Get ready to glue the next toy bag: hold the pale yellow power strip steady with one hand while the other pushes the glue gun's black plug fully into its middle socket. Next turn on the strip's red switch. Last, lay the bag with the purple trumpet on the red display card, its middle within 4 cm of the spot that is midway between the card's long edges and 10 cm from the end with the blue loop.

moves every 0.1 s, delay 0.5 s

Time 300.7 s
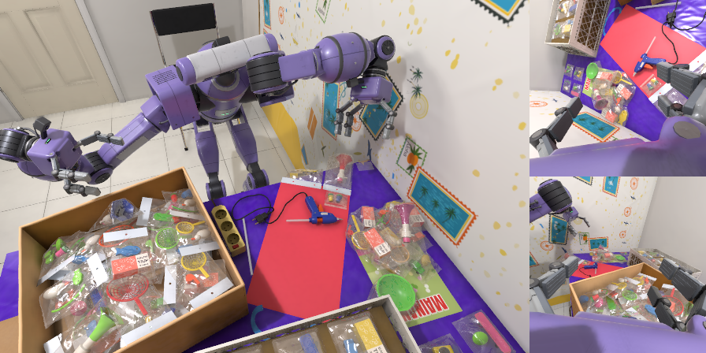C548 R405627374598507483482505402128e346693432 L570645415485573434435543563128e500601429

hold
R500498500 L500498500
R500494501e497493503 L500494501e501501498
R500489501e496486506 L500489501e502500496
R500485501e496481507 L500485501e501494498
R500481501e496478507 L499481501e500487501
R499478501500500500500e496474506 L499478500499500500500e499483503
R499474501e496471505 L500474500e499480504
R500476500e497473505 L500476500e499480504
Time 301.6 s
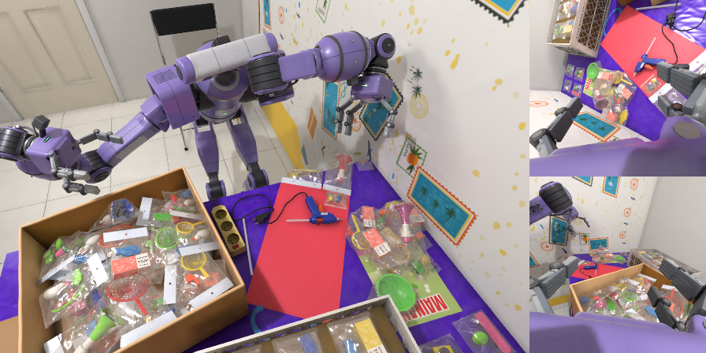C548 R405625374598507483483505402128e345692432 L570643416485573434435543562128e500601429

R500478500e497475505 L500478500e499481504
R500479500e498477504 L500480500e499482503
R500480499e498477504 L500479500e499482503
R500480499e498477504 L500479500e499482503
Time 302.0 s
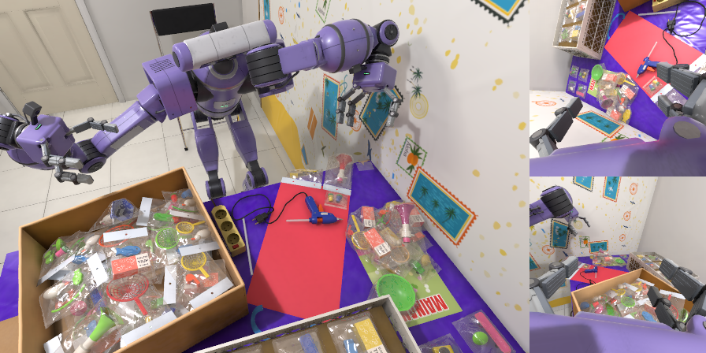C548 R405616375598507483483505402128e343682435 L570633416485573433435543562128e500596429

R500481500e498478504 L500481500e499482503
R500480500499500500500e498478504 L500480499e499482503
R500480500e499479503 L500481500e499482503
R500480500e499478503 L500480500e499482503
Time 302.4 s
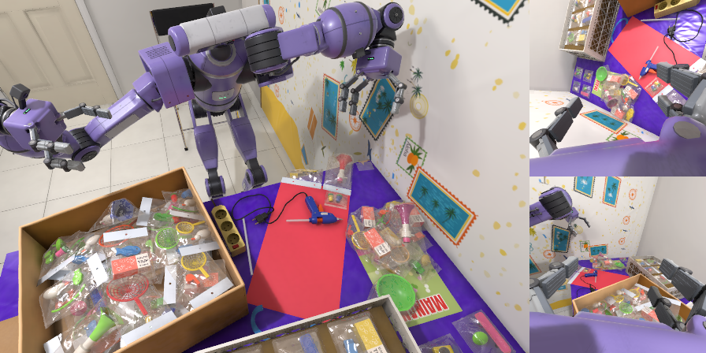C548 R405605375598507483483505402128e342667437 L570622416485573433435543562128e500585432

R500479500e498477503 L501479500e499481503
R500478499e498477502 L500479500e500481503
R500481499e499479502 L500481500e499483502
R500481500e499479503 L500480499e499482502
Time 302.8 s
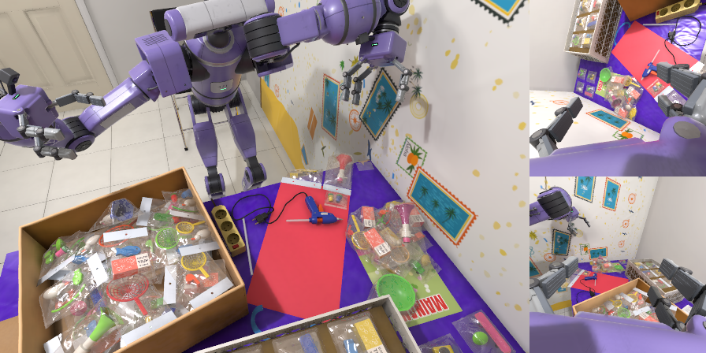C548 R405597375598507483483504402128e341660438 L570614416485573433435544562128e499579433

R500479500e498477503 L500478499e499481503
R500479500e498477502 L500479500e499481503
R500481500e499479502 L500481500e500482502
R500479500e499478502 L500480500e500482502
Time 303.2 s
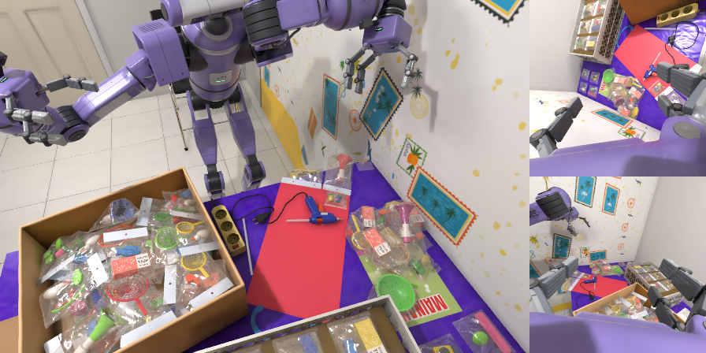C548 R405587375598507483483504402128e341649439 L570605416485573433435543562128e499571434

R500478500e498477503 L500479500e500481503
R500480500e498477503 L500480500e500482503
R500481500e498478503 L501481500e500483502
R500484499e499480504 L501484500e500484502
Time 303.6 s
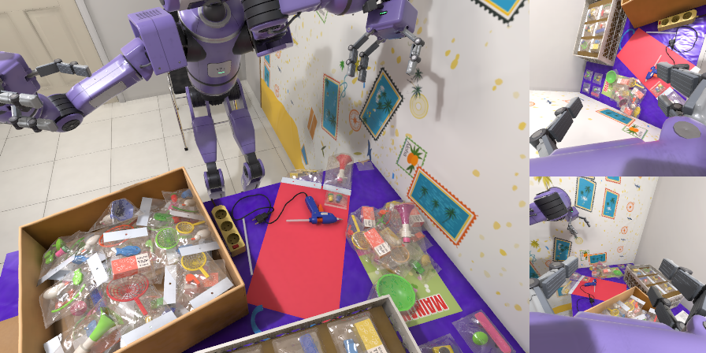C548 R405578375598507483483504402128e340639440 L570596416485573433435543562128e499563435

R501488499501500500500e499482505 L500488499e499485501
R501493499e499488504 L500493499501500500500e499491501
R500498499e498494503
Re499499501
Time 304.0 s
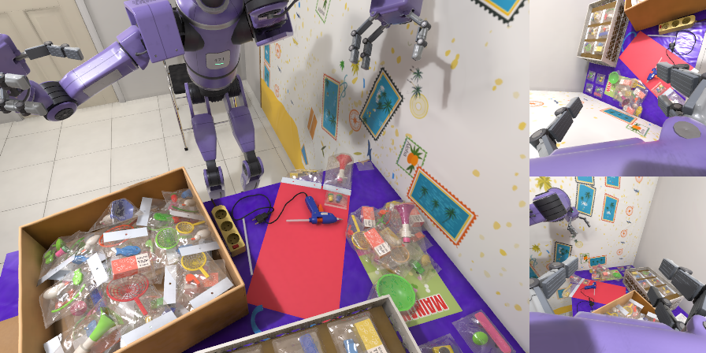C548 R405568375598507483483504402128e339627441 L570586416485573433435543562128e499553437

hold
hold
L507498489499501496500e498492504
L515497476499502492500e497484508
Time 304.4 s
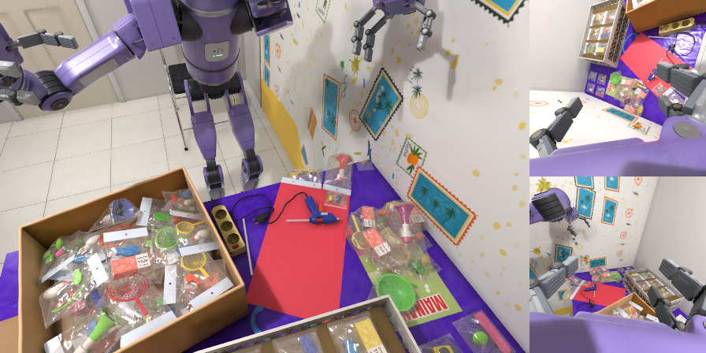C548 R405565374598507483483505402128e339622443 L570582416484573434435543563128e499549437

L522495464499502488500e499488506
L526494457499502485500e502502499
L527495453498502484500e504512494
L525496452498502483500e504516492
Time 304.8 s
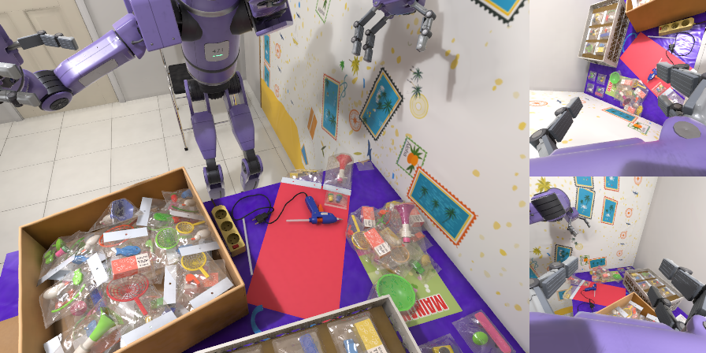C548 R405565374598507483483505402128e339622443 L571582415485573434435543563128e499549437

L523496451497502482500e503522490
L520497450497502482500e504526489
L518499449497502482500e503524491
L517498448497502482500
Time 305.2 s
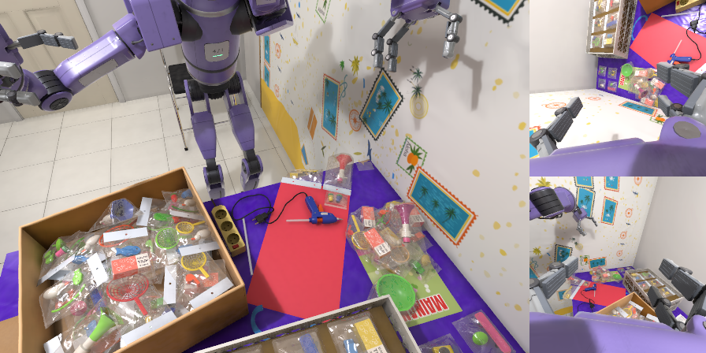C548 R405565374598507483483505402128e338621443 L581581398496574433447555565128e499546438

L515499449496502482500
L513499449496502481500
L509502450496502481500
L507503451496501481500e502521495
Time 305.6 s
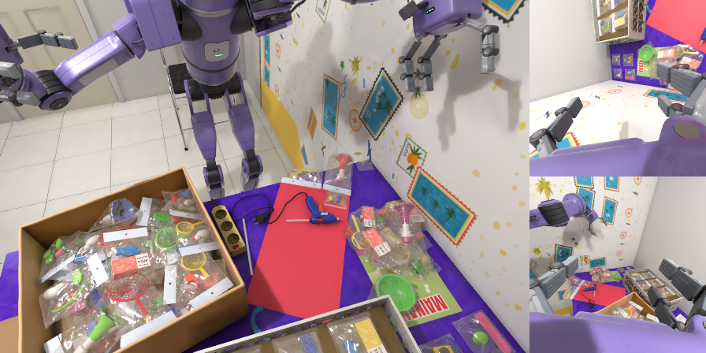C548 R405565374598507483483505402128e338621443 L590580377512572431466568565128e502554434

L504504453496501481500
L501504455495502481500
L499508458496502481500
L497507460496502481500
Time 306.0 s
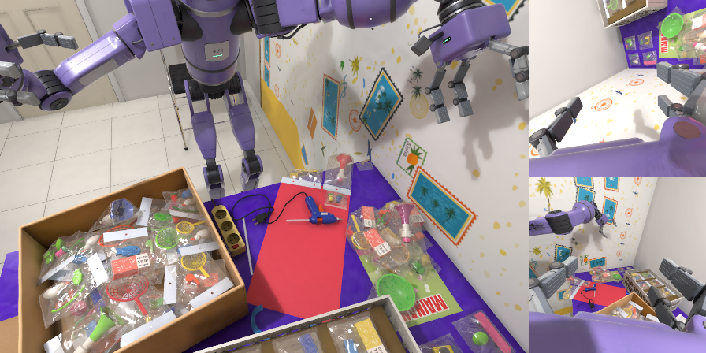C548 R405565374598507483483505402128e338621443 L597580354528564428488577563128e505564431

L495509462495503482500
L493510465495503482500
L491511468495502481500
L489511470495503481500
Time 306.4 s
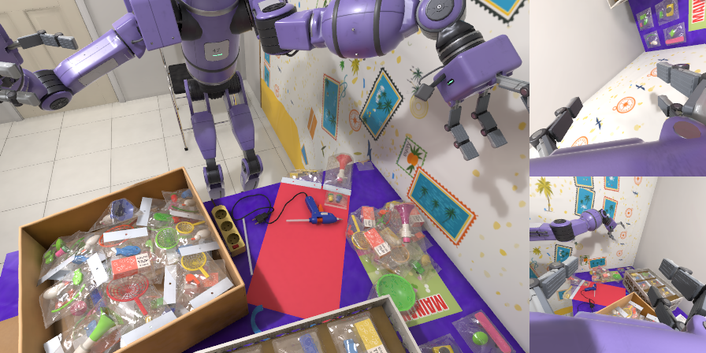C548 R405565374598507483483505402128e339621443 L598582334542550424512580559128e507573429

L486512474495503482500
L486513477495503482500
R500500500 L484514480495504482500
L484514483495504482500
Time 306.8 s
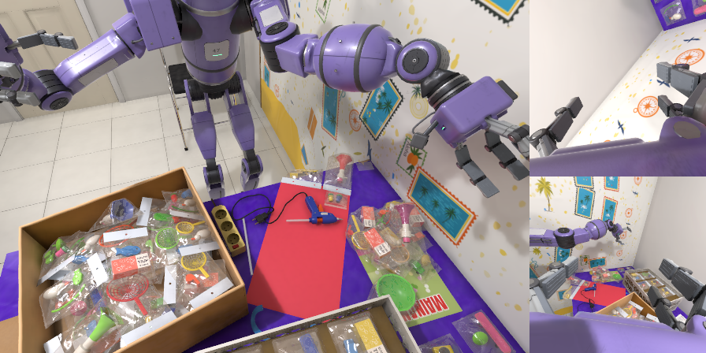C548 R405565374598507483483505402128e338621443 L596586318551533420535576554128e510584429

L481514485495504483500
L480514488495504483500
L479514492495505482500
L478514495496505482500
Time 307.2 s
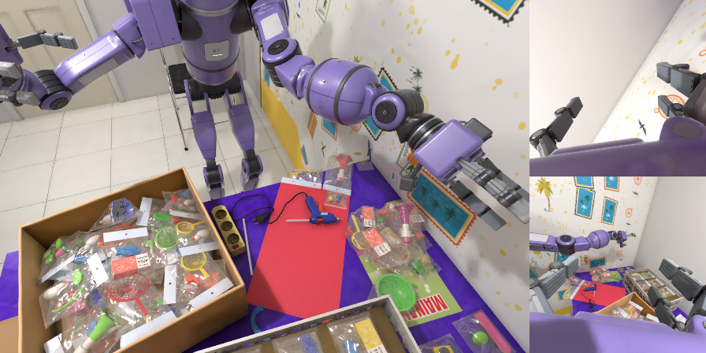C548 R405565374598507483483505402128e339621443 L590591307553513416558567547128e512594429

L477516496496506483500
L476514498496506483500e512531510
L477515501496507483500e512530511
L478514503496507483500e513523511
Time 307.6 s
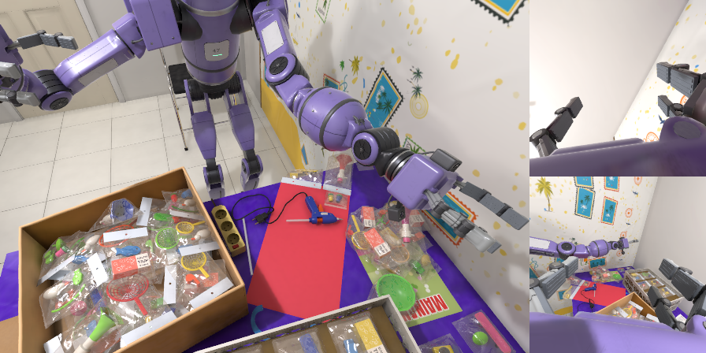C548 R405565374598507483483505402128e339621443 L582597302549494413576552539128e514605430

L479511504496507483500e513518510
L480513506497508483500e512517510
L479514508497508483500e513516510
L480512509496508483500e513513510
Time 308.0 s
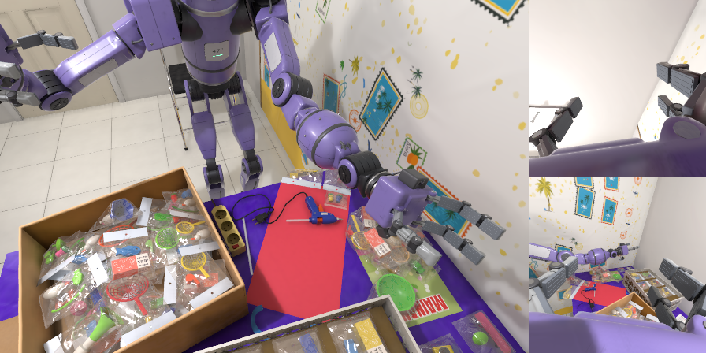C548 R405565374598507483483505402128e339621443 L572603300538477411590532531128e518619434

L481513510497509484500e513512509
L481513510497509484500e512510509
L484508510497507486500e510507507
L488508508498505490500
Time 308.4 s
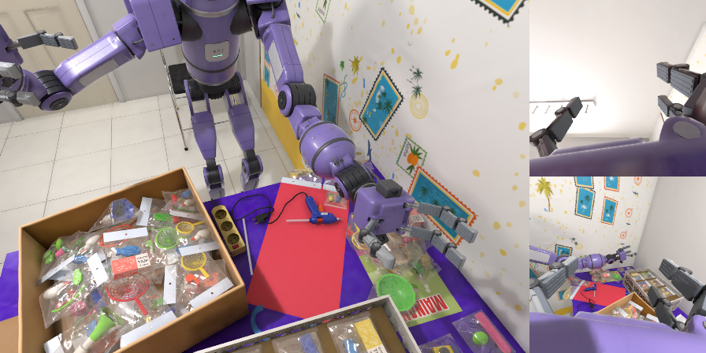C548 R405565374598507483483505402128e338621443 L562609303521465409598508519128e522628439

L494502504499503494500
hold
L500499500
hold
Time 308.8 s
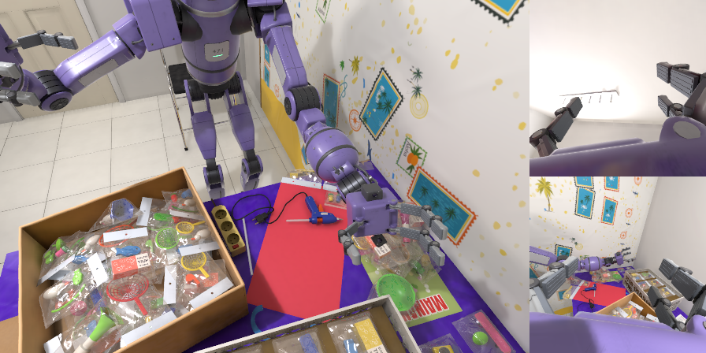C548 R405565374598507483483505402128e339621443 L553615307500458409599485507128e527634443

R500500500500500500460 L499501501500501500460
R500500500500500500460 L492504507499502496460
R500500500500500500460 L484509515497504492460
L476514523496506488500
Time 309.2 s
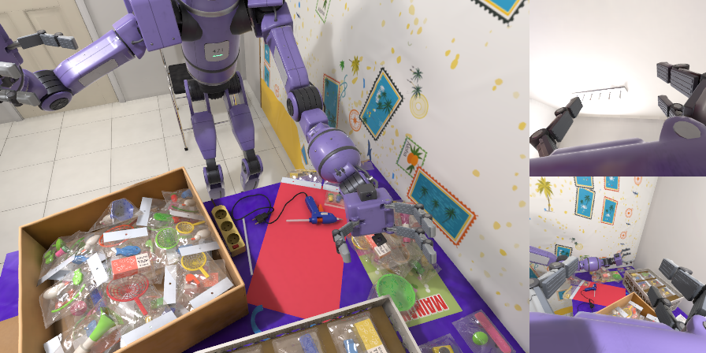C548 R405565374598507483483505402128e339621443 L551616308494457410597477504128e529635444

R500500500500500500460 L471517528496507485500
R500500500500500500460 L469519530496508484460
R500500500500501500460 L469520531495509484473
R500500500500501500460 L471520532495509484500
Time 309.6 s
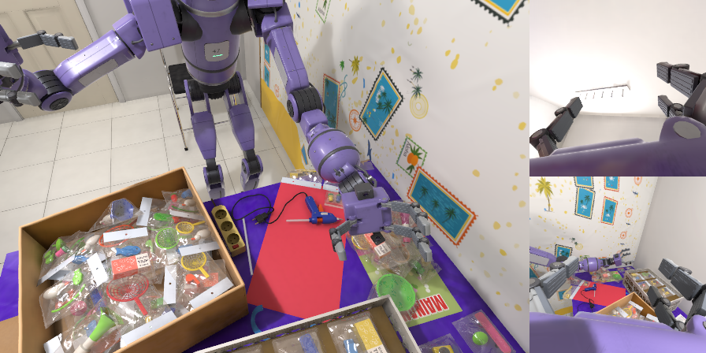C548 R405565374598507483483505402123e339621443 L549617311490457410596473502128e530637446

R500500500500500500460 L472521532495509483500
R500499500500500500467 L472521531495510483500
R500500500 L473522530495510484500
L474522529495509484500
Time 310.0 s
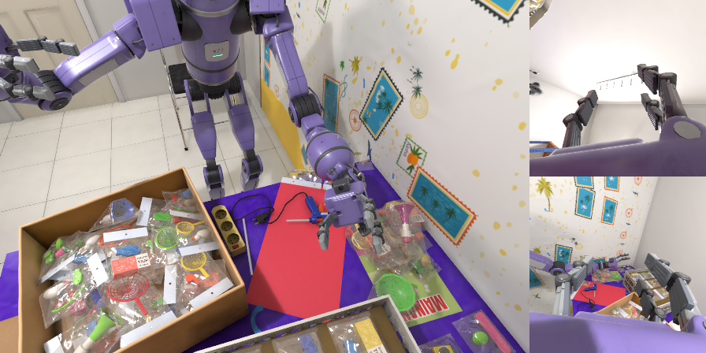C548 R405565374598507483482505402084e338621443 L534626324469457416586450494074e533652458

L475523528496509484500
L477523527496510484500e507505511
L479523526495510485500
L484518520495510485500
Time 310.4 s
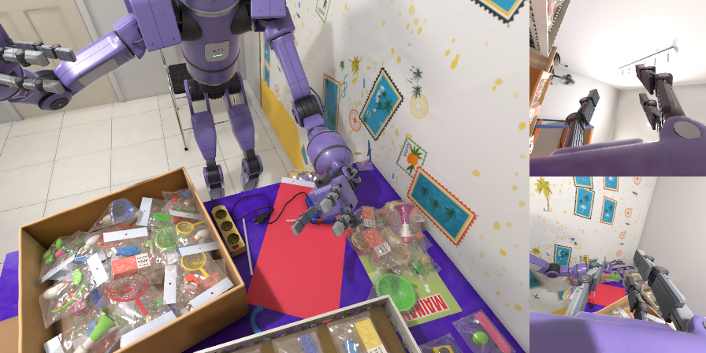C548 R405565374598507483482505402048e338621443 L523634336450461423572432488074e536658466

L490512512495510484500
L495506506495511484500
L498503503495511485500
L499502502495510485500
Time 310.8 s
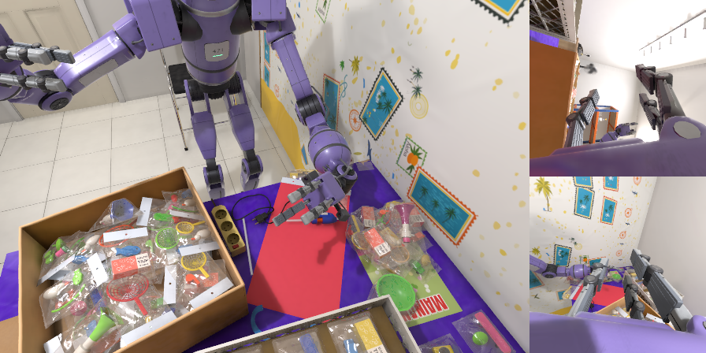C548 R405565374598507483482505402036e338622443 L511646350430472434549415484074e540662474

R500500500 L499503502495510485500
L499502502495510485500
L498502502495509485500
L498503502495509485500
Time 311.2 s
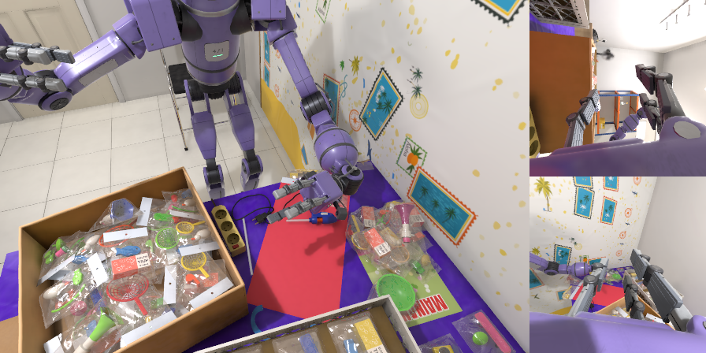C548 R405565374598507482482505402036e338622443 L508649354417483447529405485074e544658471

L499503503496510485500
L499502502496510485500
R501501500 L499502502495510485500
R504508502500500502500 L499503502495510485500
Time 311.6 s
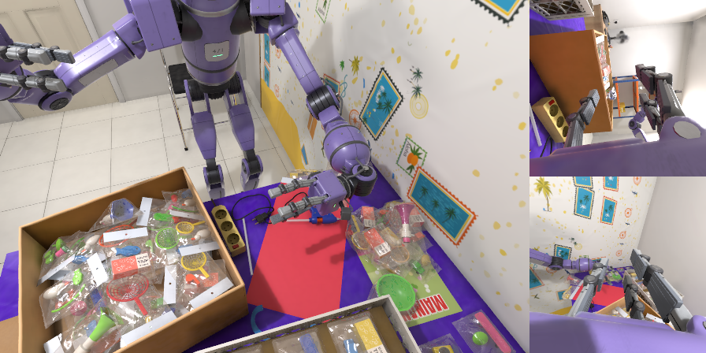C548 R405565374598507482482505402036e338622443 L507651355408502462501400491074e548645461

R509516503500500505500 L499503502495510485500
R513523504501501507500 L498502503495510485500
R515529506501501508500 L498503503495509485500
R516531507501501508500 L499503502495509484500
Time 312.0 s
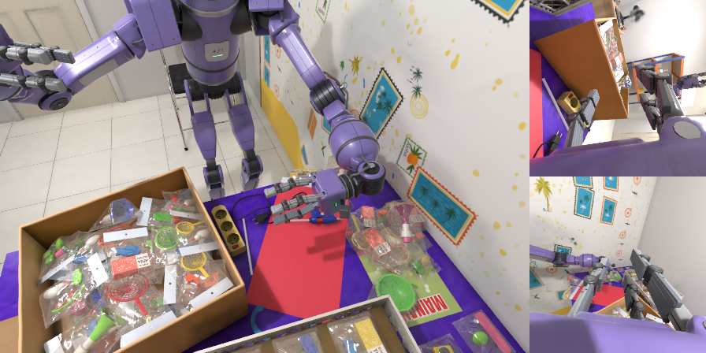C548 R405565374598507482482505402036e338622443 L506652356405519474481402499074e549638456

R516531506501501509500 L499503502495510484500
R516530506501501509500 L499502502495510485500
R517530506500501509500 L500503502496509485500
R517530506500502509500 L500502502495509485500
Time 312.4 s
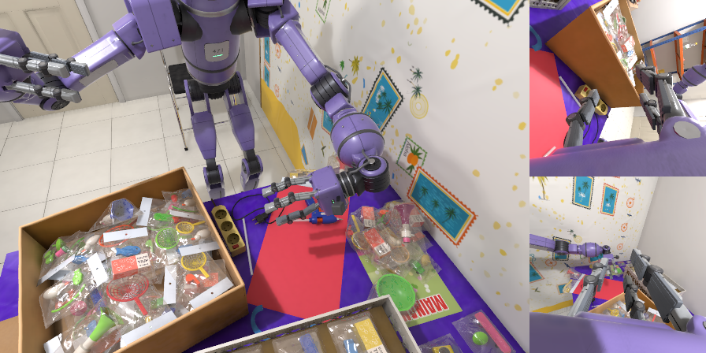C548 R410573375597515482481504402036e337623445 L506653357409538486460409511074e548628450

R516531506501502508500 L499503502495510485500
R516530506501501508500 L498504503495510485500
R516531506501501509500 L496507505495510486500
R516530506501501509500 L492515512496510486500
